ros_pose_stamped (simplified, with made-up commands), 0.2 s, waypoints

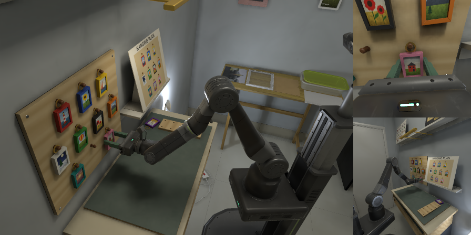R 750 -126 206, 92 -39 0, -39 -92 -1, 57. Base. Camera 574 741 953, -10 -80 -59, -100 8 6
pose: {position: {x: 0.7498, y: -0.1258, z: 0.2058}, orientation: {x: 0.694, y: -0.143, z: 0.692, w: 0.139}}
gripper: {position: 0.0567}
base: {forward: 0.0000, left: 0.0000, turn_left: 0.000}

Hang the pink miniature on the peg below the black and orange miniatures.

pose: {position: {x: 0.7489, y: -0.1254, z: 0.2056}, orientation: {x: 0.694, y: -0.143, z: 0.692, w: 0.139}}
gripper: {position: 0.0737}
